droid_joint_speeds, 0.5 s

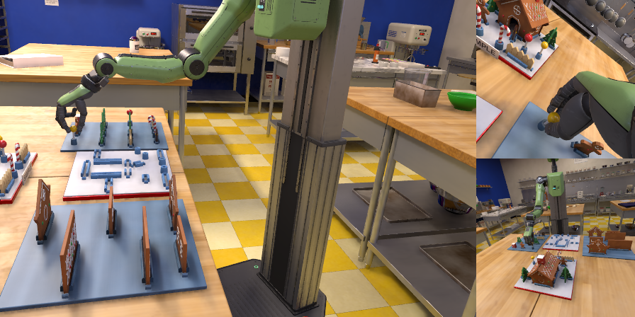R joints 30 7 65 -58 12, 654 -237 64, 1 2 -100, 97 -23 0, 16, tips 15 28 125, 24 59 126, 7 60 126, -10 40 66. Torso joints 901. Base. Camera 821 1055 471, -48 -80 -36, -87 49 8

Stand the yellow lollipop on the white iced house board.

[0.00, 0.00, 0.07, -0.07, 0.00, 1.00, 0.001, 0.022, -0.006, -0.001, 0.000, -0.003, -0.002, -0.014, -0.003, 0.000, 0.000, -0.010, 0.000, 0.000, 0.000, 0.000]
